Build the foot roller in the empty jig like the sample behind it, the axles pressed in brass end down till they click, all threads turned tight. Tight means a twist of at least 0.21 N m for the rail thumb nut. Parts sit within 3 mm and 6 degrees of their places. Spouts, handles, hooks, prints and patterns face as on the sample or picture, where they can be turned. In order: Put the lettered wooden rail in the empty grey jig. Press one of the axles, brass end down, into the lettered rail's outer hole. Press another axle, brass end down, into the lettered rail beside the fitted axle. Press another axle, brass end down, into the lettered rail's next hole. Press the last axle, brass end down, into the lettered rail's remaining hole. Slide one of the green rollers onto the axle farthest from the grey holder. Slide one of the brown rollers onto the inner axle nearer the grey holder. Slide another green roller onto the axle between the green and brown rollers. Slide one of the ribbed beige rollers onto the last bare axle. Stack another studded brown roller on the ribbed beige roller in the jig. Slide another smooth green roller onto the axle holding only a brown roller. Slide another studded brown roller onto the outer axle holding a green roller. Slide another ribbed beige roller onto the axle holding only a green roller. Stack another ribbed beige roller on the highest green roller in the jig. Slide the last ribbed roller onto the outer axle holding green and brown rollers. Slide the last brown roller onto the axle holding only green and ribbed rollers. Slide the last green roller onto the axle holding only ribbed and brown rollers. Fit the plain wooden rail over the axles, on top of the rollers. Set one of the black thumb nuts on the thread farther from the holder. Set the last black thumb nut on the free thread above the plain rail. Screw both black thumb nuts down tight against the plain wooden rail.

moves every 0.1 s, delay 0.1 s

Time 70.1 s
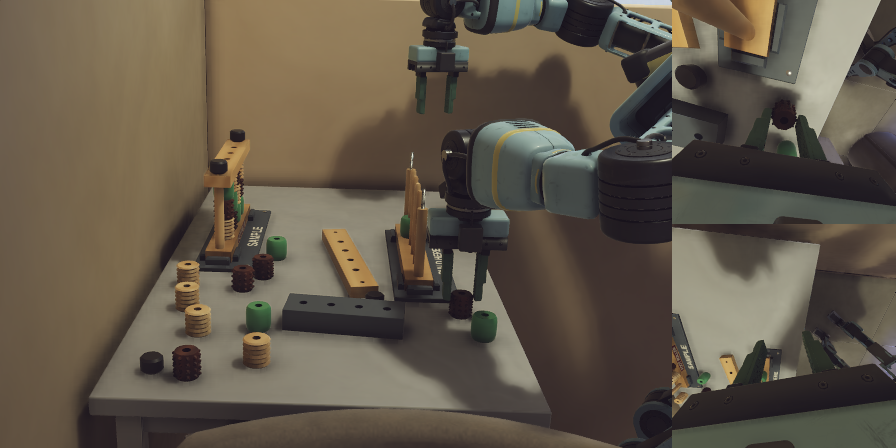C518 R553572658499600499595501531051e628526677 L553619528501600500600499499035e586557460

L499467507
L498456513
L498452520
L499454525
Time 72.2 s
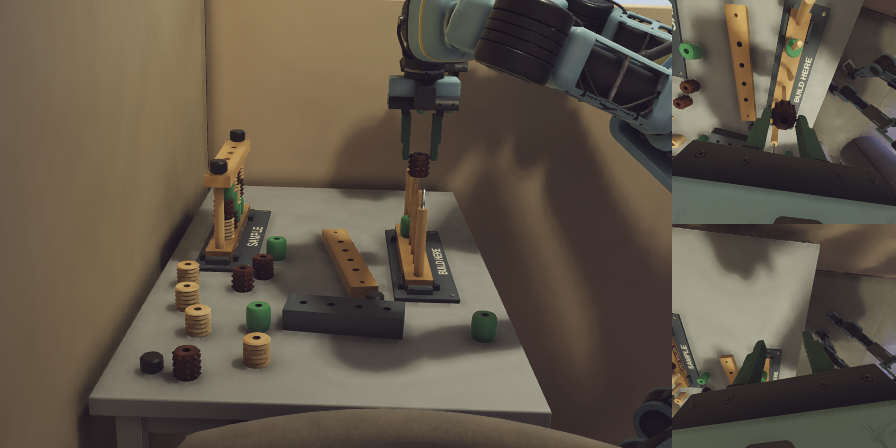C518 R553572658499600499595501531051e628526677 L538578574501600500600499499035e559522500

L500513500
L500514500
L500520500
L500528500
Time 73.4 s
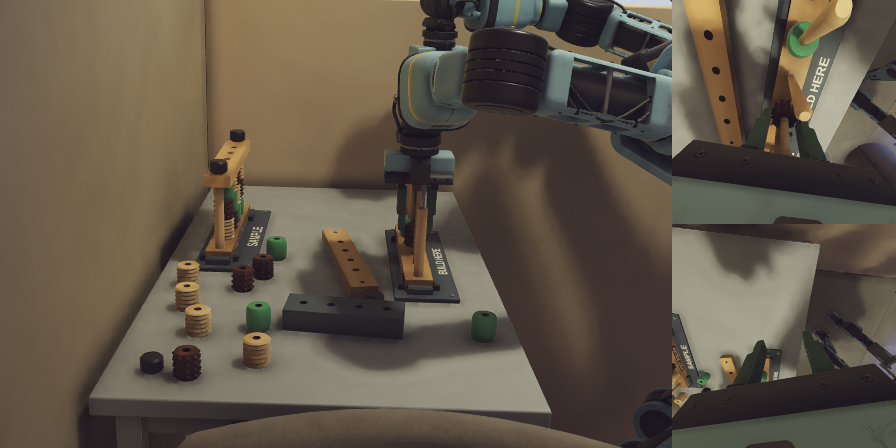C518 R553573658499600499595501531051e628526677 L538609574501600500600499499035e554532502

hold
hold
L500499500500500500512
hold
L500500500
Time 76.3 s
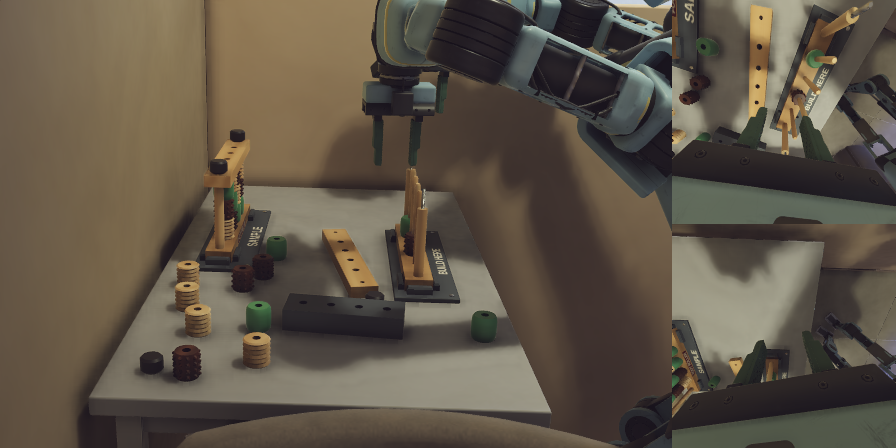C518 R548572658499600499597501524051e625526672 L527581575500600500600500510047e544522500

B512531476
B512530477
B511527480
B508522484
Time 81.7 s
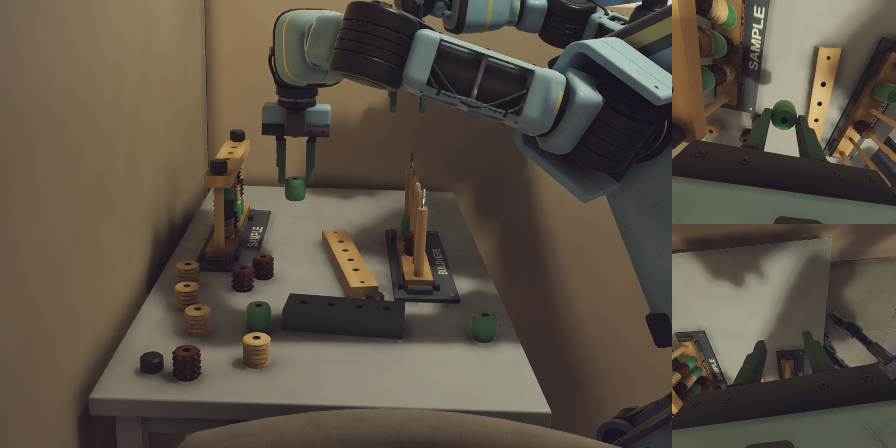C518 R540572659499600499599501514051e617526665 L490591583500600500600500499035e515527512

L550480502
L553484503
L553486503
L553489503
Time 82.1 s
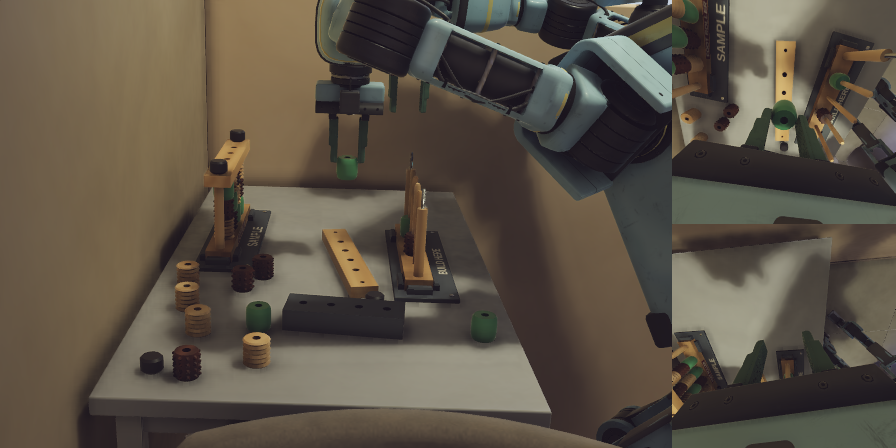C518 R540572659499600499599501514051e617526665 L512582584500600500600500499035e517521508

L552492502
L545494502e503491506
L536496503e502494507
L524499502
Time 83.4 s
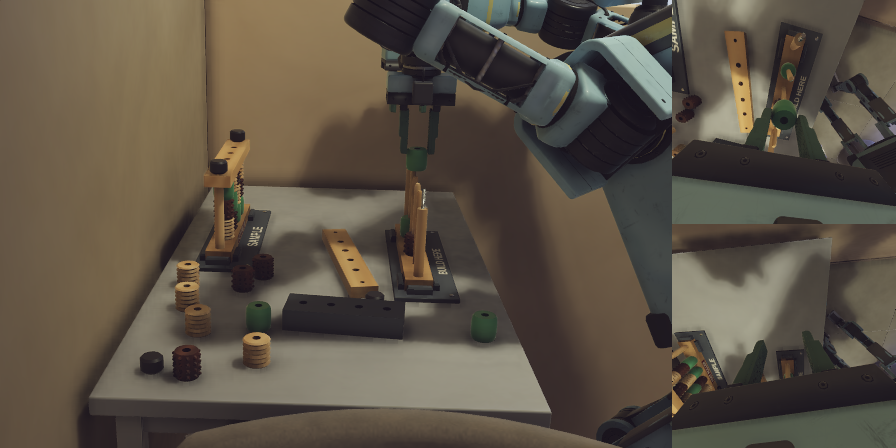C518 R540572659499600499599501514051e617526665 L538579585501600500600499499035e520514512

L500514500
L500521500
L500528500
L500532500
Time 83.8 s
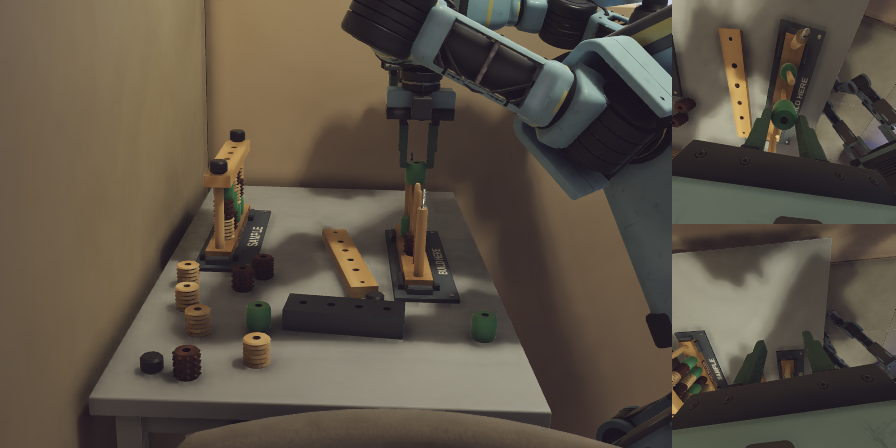C518 R540572659499600499599501514051e617526665 L538586585501600500600499499035e519517513

L500534500e493515506
L500534500e493517507
L500533500
L500525500
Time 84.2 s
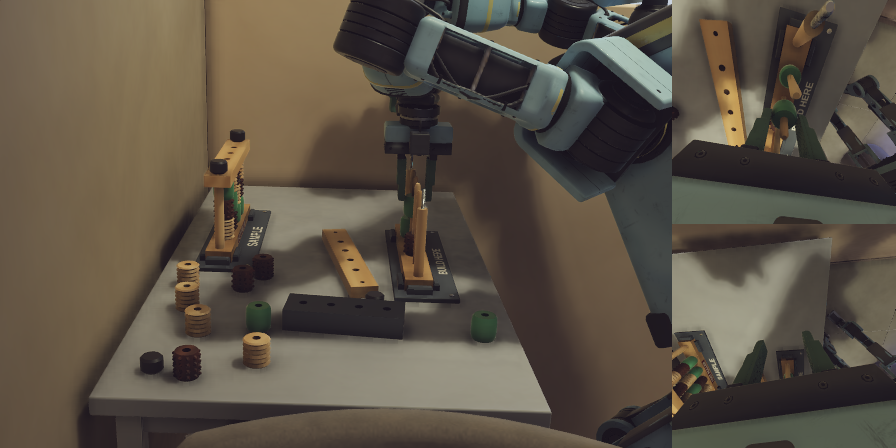C518 R540572659499600499599501514051e617526665 L538601585501600500600499499035e516523516

L500516500
L500508500
hold
hold
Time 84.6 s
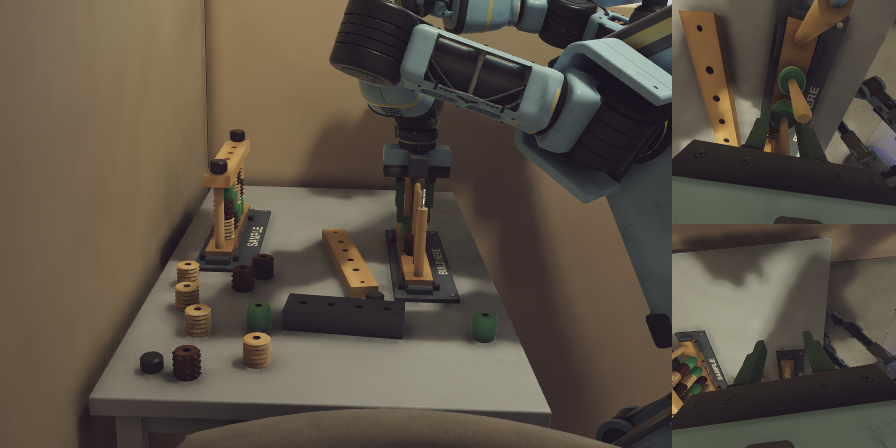C518 R540572659499600499599501514051e617526665 L538609585501600500600499499035e515526518

hold
L500500500500500500512
hold
hold
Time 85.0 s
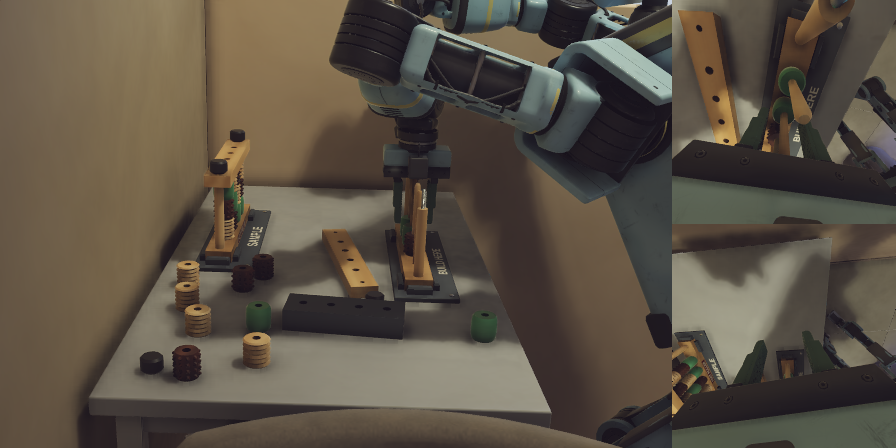C518 R540572659499600499599501514051e617526665 L538609585501600500600499499047e515526518

hold
L500495500
L500486500
L500473500
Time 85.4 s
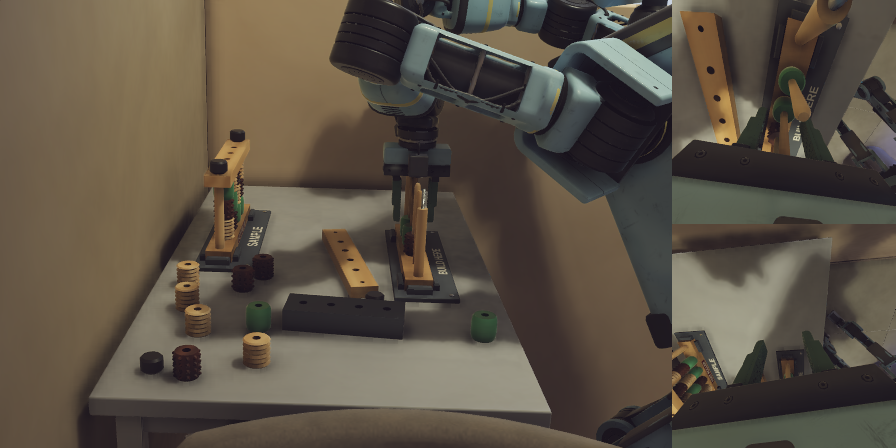C518 R540573659499600499599501514051e617526665 L538607585501600500600499499047e515525518

L500460500
L500455500e507484490
L500455500e506487491
L494460498
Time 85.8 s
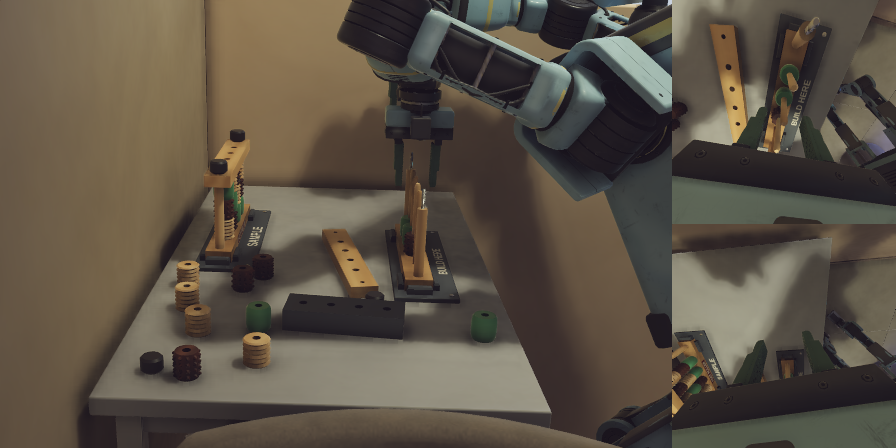C518 R540572659499600499599501514051e617526665 L538590585501600500600499499047e517519514

L486468494
L475478490500500500503
L463484486
L454493482
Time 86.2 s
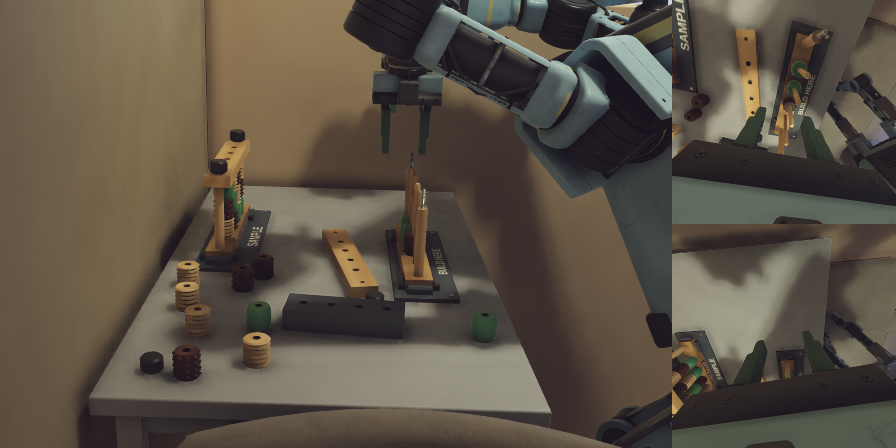C518 R540573659499600499599501514051e617526665 L530577582501600500600499499050e520516508

L451501480
L452507481e497517485
L452512481
L452516481
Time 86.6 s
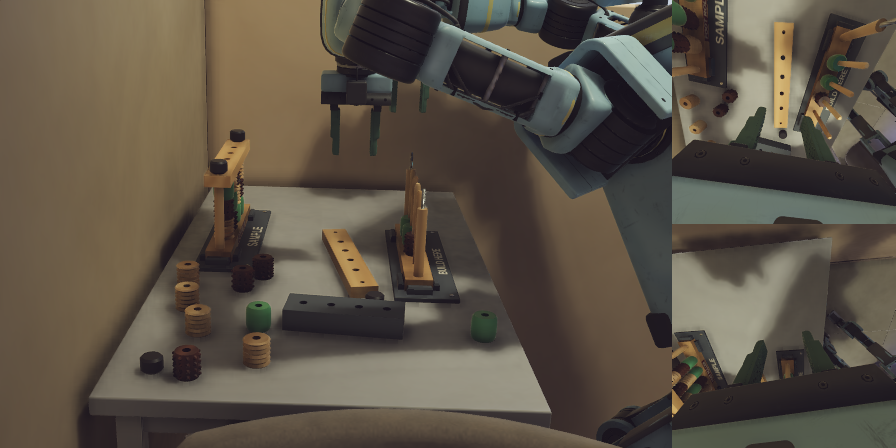C518 R540572659499600499599501514051e617526665 L509578574501600500600499499050e519522499

L453518482
L454519482
L455522482
L455524483
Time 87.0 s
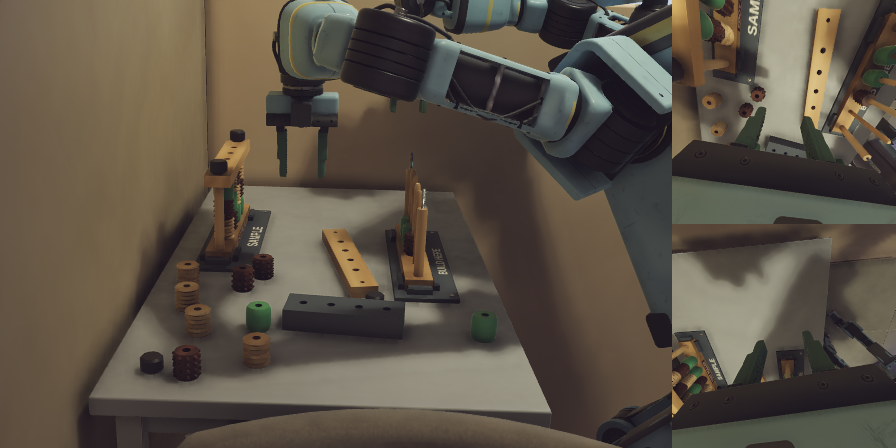C518 R540572659499600499599501514051e617526665 L488586566501600500600499499050e518527495

L456525483
L457527483
L458527484
L459528485e492517515
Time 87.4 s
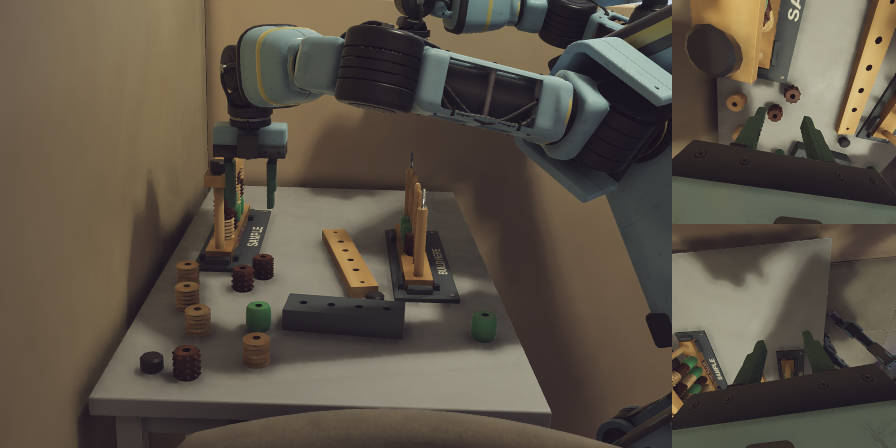C518 R540572659499600499599501514051e617526665 L469598558502600500600498499050e516532498

L460529485
L463528487
L470522490
L479516493500500501500
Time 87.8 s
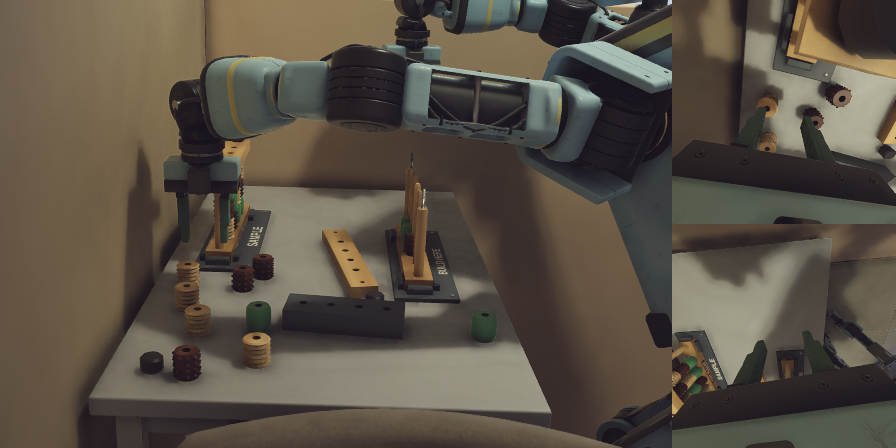C518 R540572659499600499599501514051e617526665 L452610551502600500600498499050e513540506

L487510496
L493505498
hold
hold
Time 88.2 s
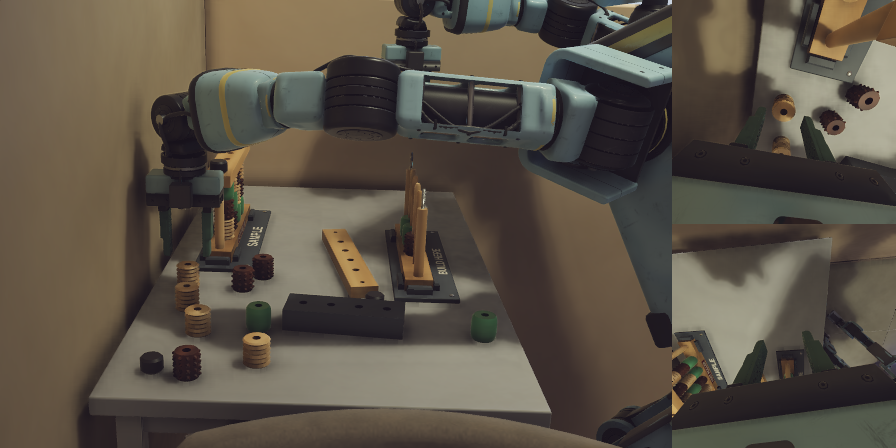C518 R540572659499600499599501514051e617526665 L447614549501600500600499499050e512543511

hold
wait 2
L500507500
L500513500
L500514500
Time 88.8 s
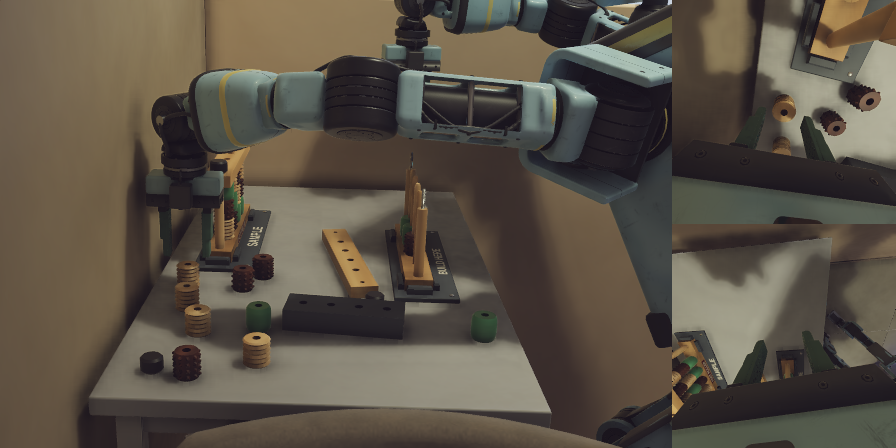C518 R540572659499600499599501514051e617526665 L447615549501600500600499499050e511544511

L500511501
L500507501
hold
L500500500
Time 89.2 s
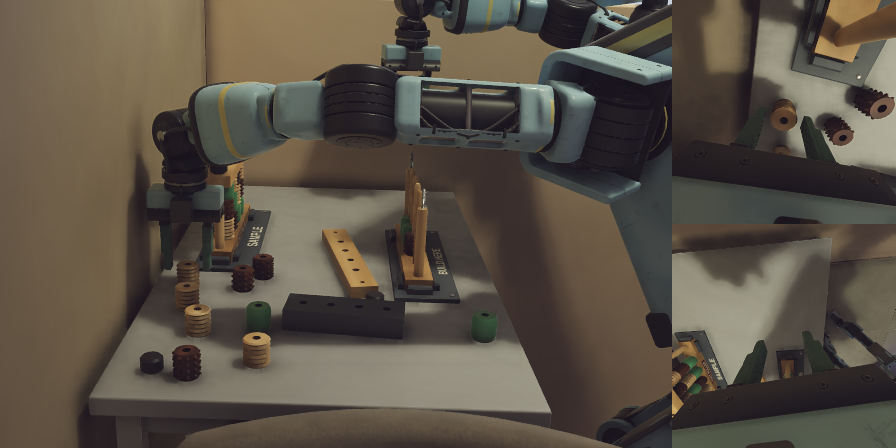C518 R540572659499600499599501514051e617526665 L447620549501600500600499499050e511546512

L500500500500500500473
hold
hold
hold
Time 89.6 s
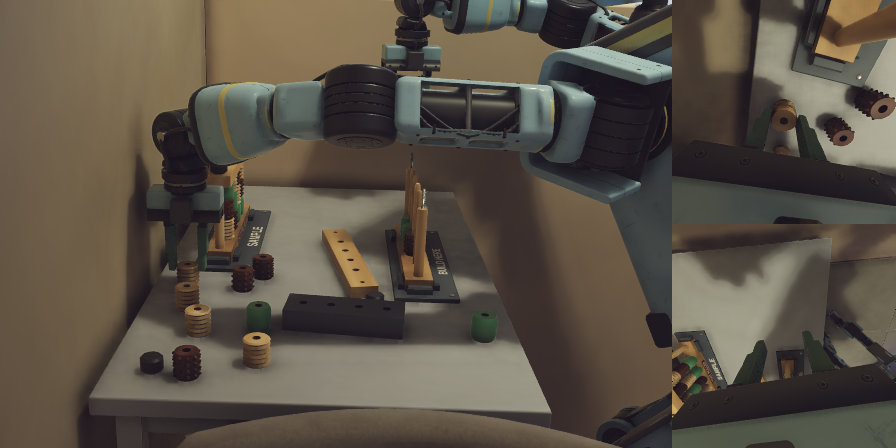C518 R540572659499600499599501514051e617526665 L447620549501600500600499499035e511546512

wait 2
L500491500
L502480500
L511470501
L521465503
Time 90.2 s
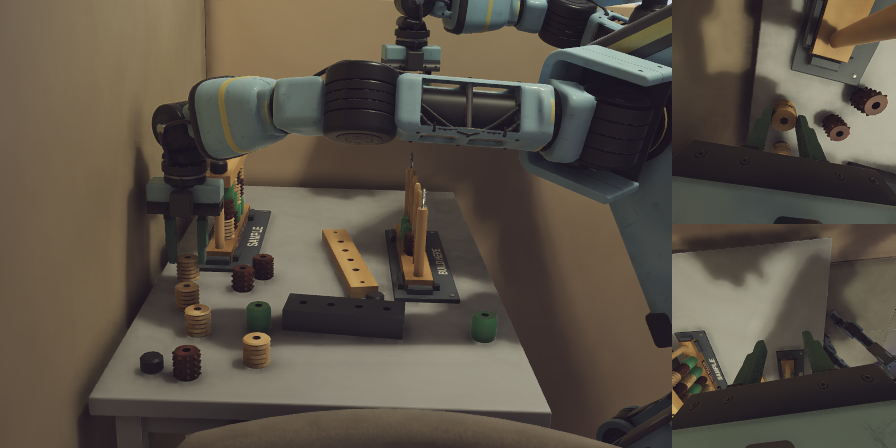C518 R540573659499600499599501514051e617526665 L447615549501600500600499499034e511544511

L532465505
L540469505
L545473506
L547476507
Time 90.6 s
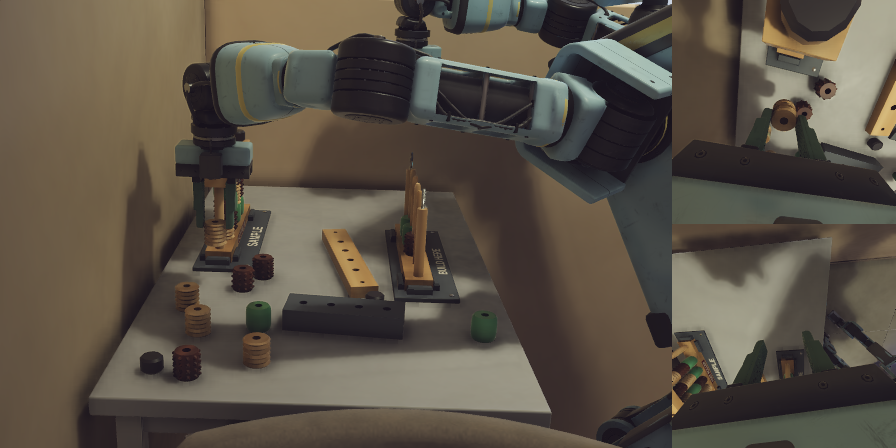C518 R540572659499600499599501514051e617526665 L460601551500600500600500499034e515535498

L549478507
L550480507
L550482508e507500484
L551483508
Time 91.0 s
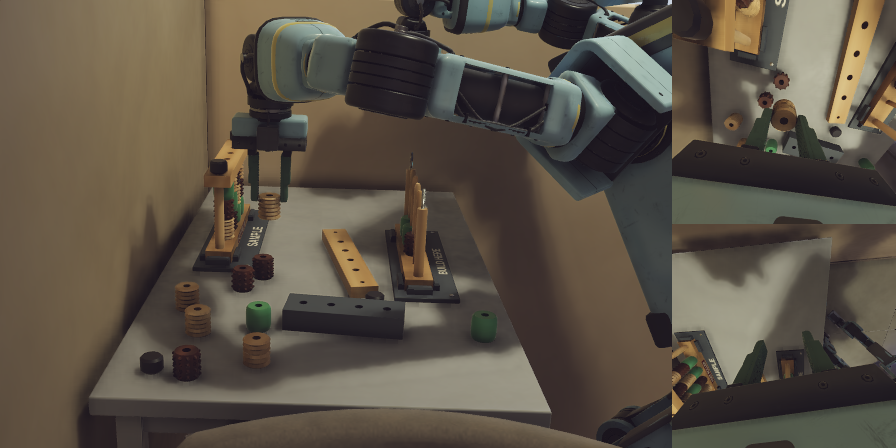C518 R540572659499600499599501514051e617526665 L481591554500600500600500499034e519532488

L551485507
L552486508
L553487508
L553488508
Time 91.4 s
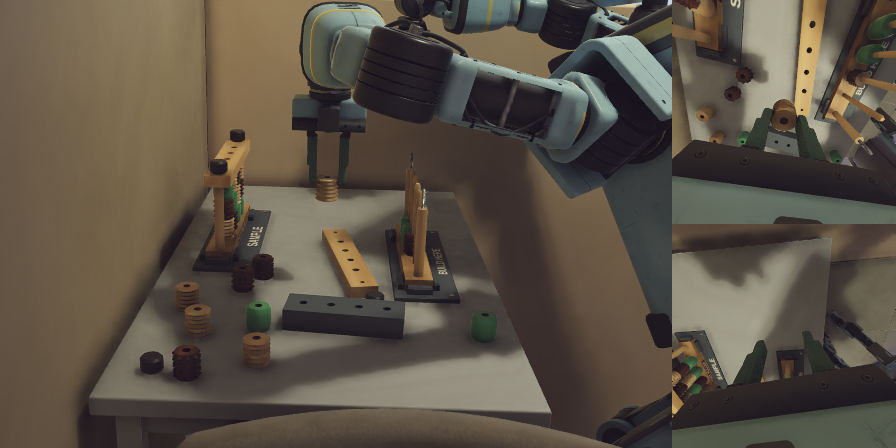C518 R540572659499600499599501514051e617526665 L504584558500600500600500499034e522531483

L553490508
L550492508e499491508
L543494507
L535497505
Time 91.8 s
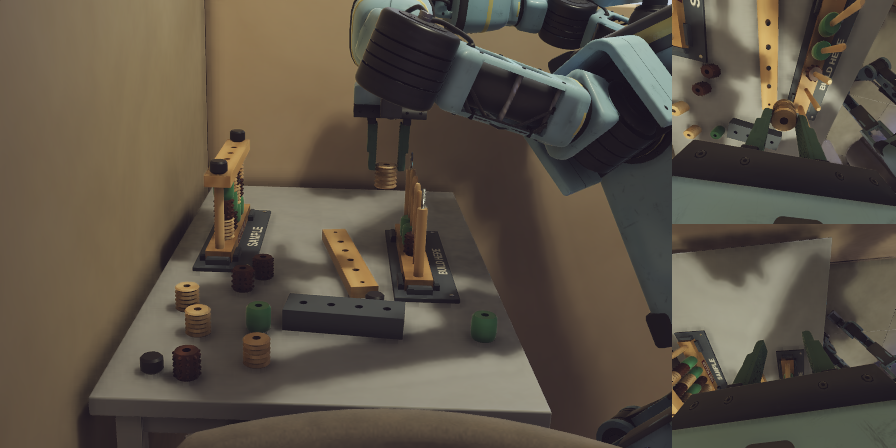C518 R540572659499600499599501514051e617526665 L527579561500600500600500499034e523527484

L524498504
L514499503
L506500501
hold
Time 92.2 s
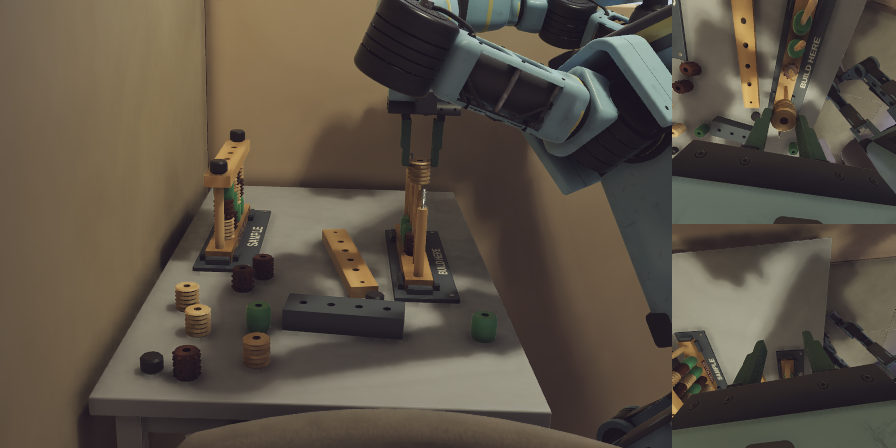C518 R540572659499600499599501514051e617526665 L538578562500600500600500499034e523523487

hold
hold
hold
L500505501
L500511500
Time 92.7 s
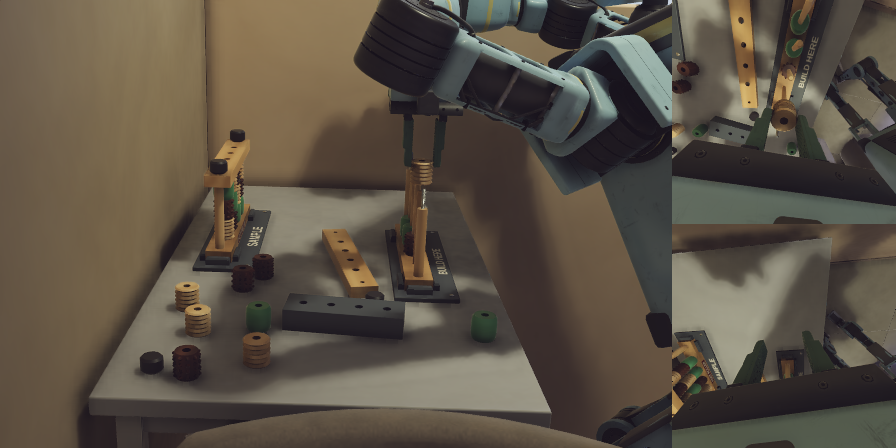C518 R540572659499600499599501514051e617526665 L538578562501600500600499499034e523523487

L500513500
L500514500
L500520500
L500528500
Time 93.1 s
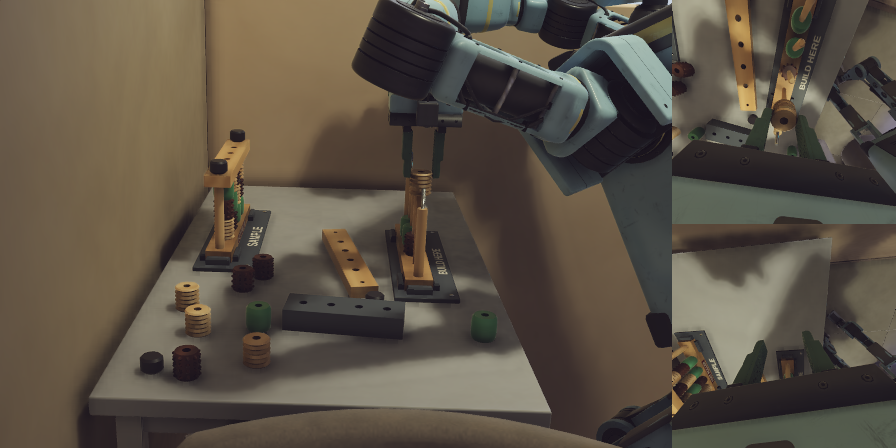C518 R540572659499600499599501514051e617526665 L538583563501600500600499499034e522525488

L500532500
L500534500e494514504
L500534500e494515505
L500532500
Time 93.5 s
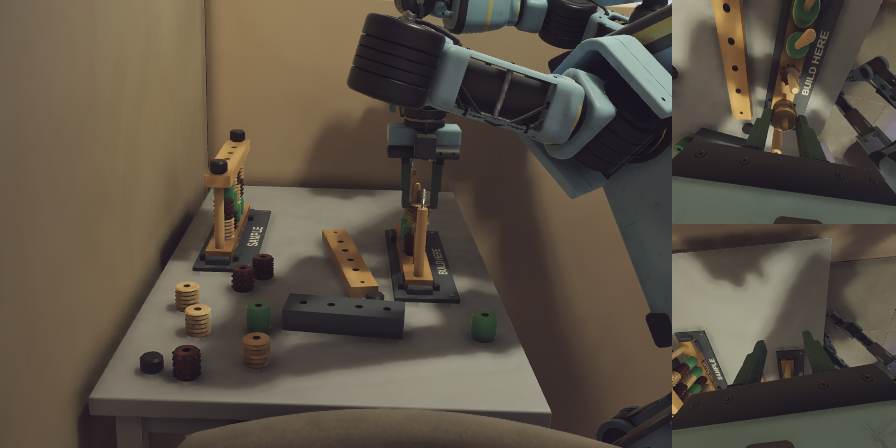C518 R540572659499600499599501514051e617526665 L538597563501600500600499499034e520529489

L500525500
L500516500
L500509500
hold
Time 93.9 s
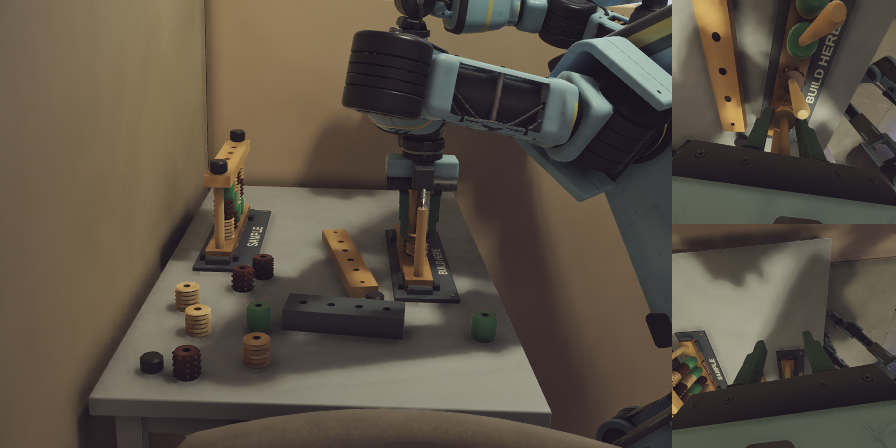C518 R540572659499600499599501514051e617526665 L538608562501600500600499499034e518533491

hold
hold
L500499500500500500513
hold
L500500500
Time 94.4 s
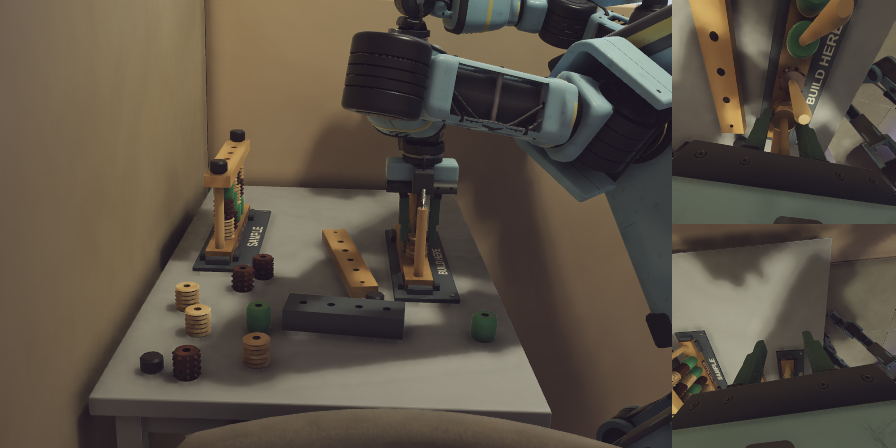C518 R540572659499600499599501514051e617526665 L538609562501600500600499499035e518533491

hold
L500495500
L500486500
L500474500
